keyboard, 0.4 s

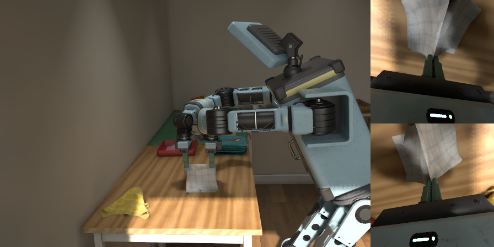R -27 553 1575, 2 100 -2, -17 -2 -99, 2. L 90 553 1555, -3 100 0, 16 0 99, 3. Base. Camera 1430, -1 22 98, 100 6 0

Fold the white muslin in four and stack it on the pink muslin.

R> a2 r59 w8 k1 e7 l2 x2 L> a5 r59 s4 e7 j2 x1
